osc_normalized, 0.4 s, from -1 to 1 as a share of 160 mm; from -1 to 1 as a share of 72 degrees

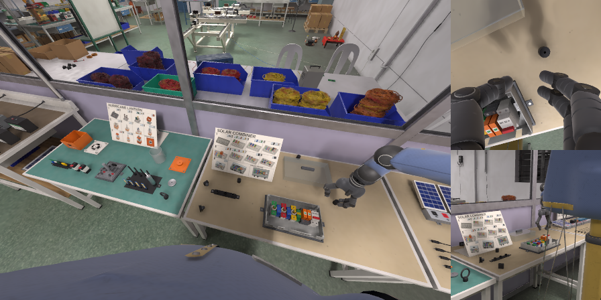R 590 -486 105, -1 0 -100, -42 -91 0, 45, tips 0 -34 176, 15 33 178, -15 33 178. Base. Camera 130 10 907, 62 16 -77, 24 -97 -1

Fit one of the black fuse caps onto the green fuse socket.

[0.158, -0.305, -0.100, 0.003, -0.004, 0.113, 0.41, 0.000, 0.000, 0.000, 0.000, 0.000, 0.000, 0.000, 0.000, 0.000, 0.000, 0.000, 0.000]
